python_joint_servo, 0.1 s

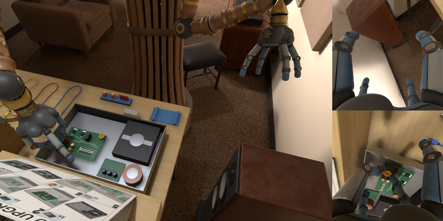R joints 51 70 -106 75 76 -64 -110, 748 -356 79, 7 8 -99, -76 65 0, 18, tips 0 -19 178, 117 0 177, 0 19 179, -116 0 177. L joints -52 19 107 133 12 -108 36, 503 487 229, 58 0 -82, 0 -100 0, 195, tips 0 110 179, 110 0 179, 0 -110 179, -110 0 179. Torso joints 505. Base. Camera 1125 76 753, -63 -1 -78, -2 100 0
right.servo_j([0.885, 1.215, -1.854, 1.310, 1.319, -1.119, -1.926])
right.gripper.move(0.018)
right.move_thumb(0.000, -0.019, 0.178)
right.move_index(0.117, 0.000, 0.177)
right.move_middle(0.000, 0.019, 0.179)
right.move_ring(-0.116, 0.000, 0.177)
left.servo_j([-0.908, 0.340, 1.872, 2.322, 0.210, -1.881, 0.629])
left.gripper.move(0.195)
left.move_thumb(0.000, 0.110, 0.179)
left.move_index(0.110, 0.000, 0.179)
left.move_middle(0.000, -0.110, 0.179)
left.move_ring(-0.110, 0.000, 0.179)
torso.move(0.505)
base.move(0.000, 0.000, 0.000)

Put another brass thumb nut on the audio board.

right.servo_j([0.878, 1.200, -1.856, 1.289, 1.311, -1.109, -1.935])
right.gripper.move(0.003)
right.move_thumb(0.000, -0.009, 0.173)
right.move_index(0.116, 0.000, 0.177)
right.move_middle(0.000, 0.004, 0.171)
right.move_ring(-0.115, 0.000, 0.178)
